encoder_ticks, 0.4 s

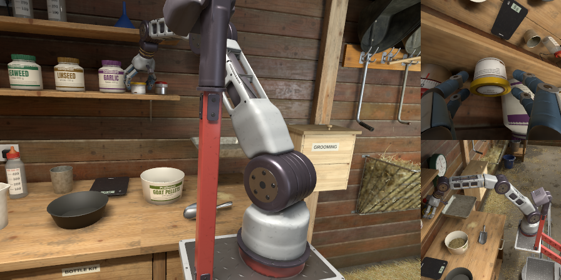R joints -26 33 54 -1 59 -89, 936 339 513, 52 24 -82, -43 90 -1, 78, tips 18 -47 147, 18 47 147, -18 47 147, -18 -49 147. Torso joints 497. Base. Camera -235 292 520, 94 -25 -22, -24 -97 4
1752,2418,2658,2039,2714,1032,78,18,-47,147,18,47,147,-18,47,147,-18,-49,147,497,0,0,2048

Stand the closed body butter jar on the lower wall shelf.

1752,2392,2696,2039,2703,1032,81,18,-48,147,18,48,147,-18,48,147,-18,-49,147,497,0,0,2048
